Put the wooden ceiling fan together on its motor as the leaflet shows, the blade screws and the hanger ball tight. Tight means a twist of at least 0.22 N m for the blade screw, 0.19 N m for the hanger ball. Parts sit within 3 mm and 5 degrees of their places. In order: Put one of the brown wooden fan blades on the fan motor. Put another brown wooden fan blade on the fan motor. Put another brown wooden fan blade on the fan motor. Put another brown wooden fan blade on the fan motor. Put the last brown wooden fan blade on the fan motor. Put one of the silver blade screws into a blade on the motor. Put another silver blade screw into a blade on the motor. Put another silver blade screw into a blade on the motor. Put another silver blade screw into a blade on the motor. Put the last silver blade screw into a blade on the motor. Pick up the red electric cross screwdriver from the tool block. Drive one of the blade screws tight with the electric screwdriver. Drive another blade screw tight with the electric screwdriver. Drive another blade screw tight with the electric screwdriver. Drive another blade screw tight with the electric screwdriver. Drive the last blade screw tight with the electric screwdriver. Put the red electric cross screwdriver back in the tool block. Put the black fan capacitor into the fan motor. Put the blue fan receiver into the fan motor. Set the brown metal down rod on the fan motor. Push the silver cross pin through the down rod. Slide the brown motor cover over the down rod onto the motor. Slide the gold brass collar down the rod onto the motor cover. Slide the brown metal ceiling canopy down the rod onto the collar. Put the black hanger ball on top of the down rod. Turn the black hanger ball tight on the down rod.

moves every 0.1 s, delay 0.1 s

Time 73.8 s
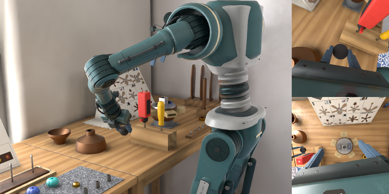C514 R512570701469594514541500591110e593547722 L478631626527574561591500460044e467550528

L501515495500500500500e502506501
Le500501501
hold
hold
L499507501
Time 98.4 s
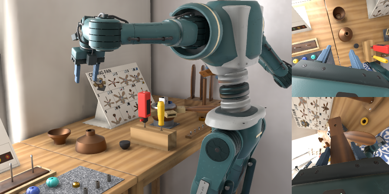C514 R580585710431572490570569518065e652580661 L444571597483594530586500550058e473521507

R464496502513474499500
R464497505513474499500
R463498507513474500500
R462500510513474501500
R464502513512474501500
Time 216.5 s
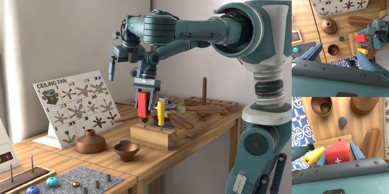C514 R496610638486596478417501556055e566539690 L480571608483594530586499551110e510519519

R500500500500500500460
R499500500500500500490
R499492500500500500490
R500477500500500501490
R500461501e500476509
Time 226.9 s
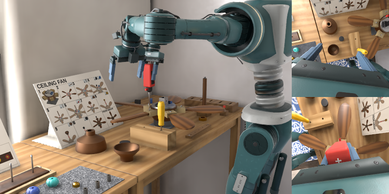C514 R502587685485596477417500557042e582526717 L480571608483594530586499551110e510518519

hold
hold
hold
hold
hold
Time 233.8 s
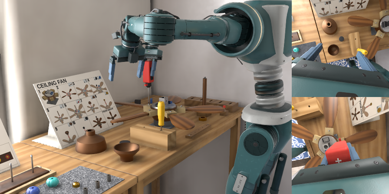C514 R501587710485596478417500556042e584528718 L480571608483594530586499551110e510519519

R500507501
hold
hold
hold
R501507501
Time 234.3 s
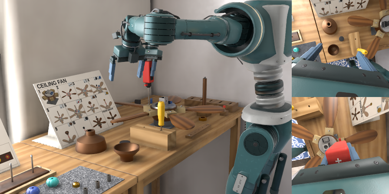C514 R501587710485596478417501556042e584528718 L480571608483594531586499551110e510519519

hold
hold
R500507501
hold
hold
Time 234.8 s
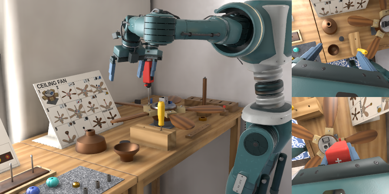C514 R501587710485596478417500556042e584528718 L480571608483594531586499551110e510519519

hold
R501507501
hold
hold
R500507501
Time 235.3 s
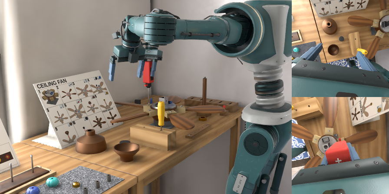C514 R501588710485596478417500556042e584528718 L480571608483594531586499551110e510519519

hold
hold
hold
hold
hold
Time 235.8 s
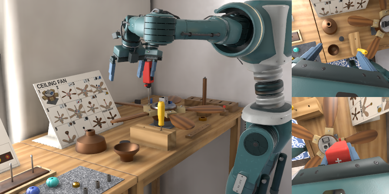C514 R501588710485596478417500556042e584528718 L480571608483594531586499551110e510519519

R501507501
hold
hold
R500507501
hold
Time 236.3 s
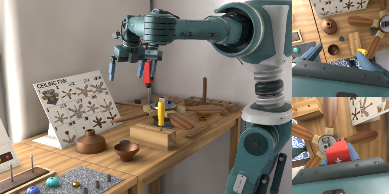C514 R501588710485596478417500556042e584529718 L480571608483594531586499551110e510519519

hold
hold
hold
hold
hold
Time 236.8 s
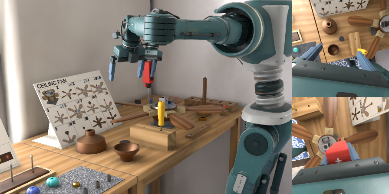C514 R501588710485596478417500556042e584529718 L480571608483594531586499551110e510519519

hold
R501507501
hold
hold
hold
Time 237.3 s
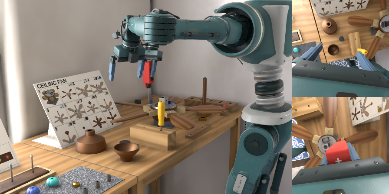C514 R501588710485596478417500556042e584529718 L480571608483594531586499551110e510519519

hold
hold
R500507501
hold
hold
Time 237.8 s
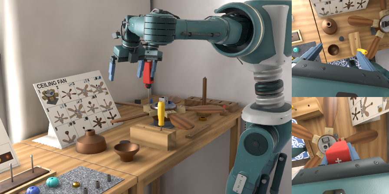C514 R501588710485596478417500556042e584529718 L480571608483594531586499551110e510519519

hold
hold
hold
hold
hold
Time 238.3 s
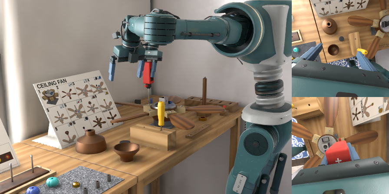C514 R501589710486596477416500554042e583529717 L480571608483594531586499551110e510519519

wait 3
R500504501500501500500
R500500501500500500500
R501487501
R503472502500502500500e503484505
R512455504500507499500e513474512 Le500498501
R524456506501511499500e527475520
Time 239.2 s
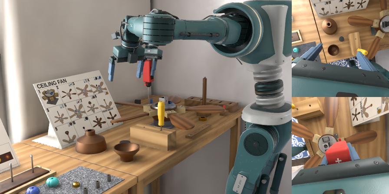C514 R501584711485596478416500555042e585526719 L480571608483594530586499551110e510518519

R534470513500515500500e539483526 Le500503499
R539485518499517500500e546491526
R538507516499516500500e543502522
R531521511500512500500e534507515
R523529506500509499500e523510509
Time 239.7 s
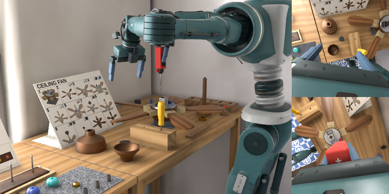C514 R518572718480596483434500575042e604519731 L480570608483594530586499551110e510518519

R515523504499507500500
R508511502
R504504501
hold
hold
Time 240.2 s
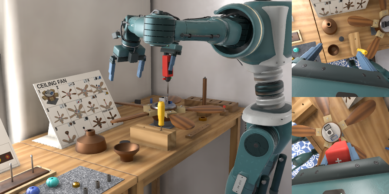C514 R525582720479596484441501581042e612523734 L480570608483594530586499551110e510519519

hold
hold
R500505500
R500511500
R500512500
R500508500501500500500
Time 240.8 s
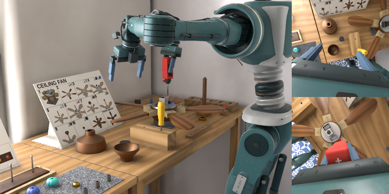C514 R525585720479596484441501581042e611524734 L480571608483594530586499551110e510519519

R500506499
R500505499
R500507500
R500508500
R500509500
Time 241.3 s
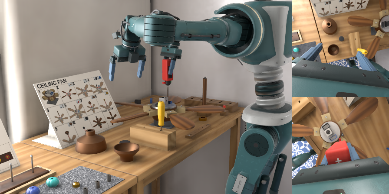C514 R525587720479597485441500581042e611525734 L480571608483594531586499551110e510519519

hold
hold
hold
hold
hold
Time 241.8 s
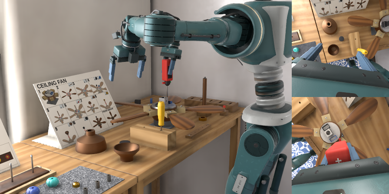C514 R524587720478596485441499581042e611525734 L480571608483594531586499551110e510519519

hold
hold
hold
hold
R501508500
